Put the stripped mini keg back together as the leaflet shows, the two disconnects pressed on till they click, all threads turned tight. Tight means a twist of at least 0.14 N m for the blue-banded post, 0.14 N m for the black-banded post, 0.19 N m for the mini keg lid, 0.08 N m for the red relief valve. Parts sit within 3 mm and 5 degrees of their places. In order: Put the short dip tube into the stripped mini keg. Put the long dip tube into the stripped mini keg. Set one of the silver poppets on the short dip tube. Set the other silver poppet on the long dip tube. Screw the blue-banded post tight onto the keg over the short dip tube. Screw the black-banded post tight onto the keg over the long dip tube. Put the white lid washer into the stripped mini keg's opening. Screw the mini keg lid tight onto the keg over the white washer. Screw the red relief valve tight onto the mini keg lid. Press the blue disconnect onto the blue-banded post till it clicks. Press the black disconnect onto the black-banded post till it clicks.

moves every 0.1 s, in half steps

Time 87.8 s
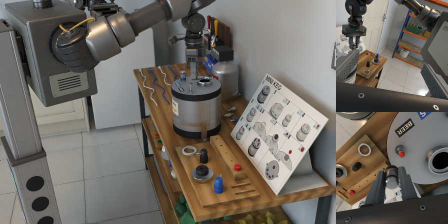C527 R525639602500600499520501598024e523550544 L444587652547511413413493452110e364623705

R493504521
hold
hold
hold
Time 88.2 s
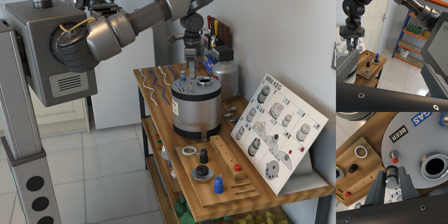C527 R524640605500600500518500598024e523550547 L444587652547511413413493452110e364623705

R494506507500484500500
R491514514500472500500
R491520514500474500500
R494520509500484500500
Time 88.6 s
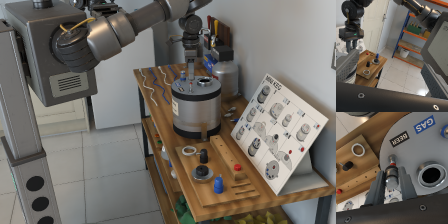C527 R522642607500600500504500600024e522551549 L444587652547511413413493452110e364623705

R497522503500492500500
R498524500
R500532498
R500538498
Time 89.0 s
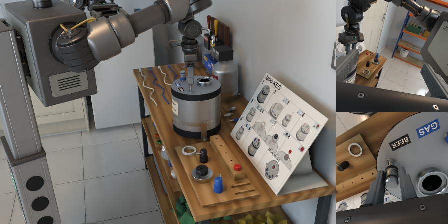C527 R522648607500600500500500600024e522555551 L444587652547511413413493452110e364623705

R500536500
R500526500
R500512500
R502506500
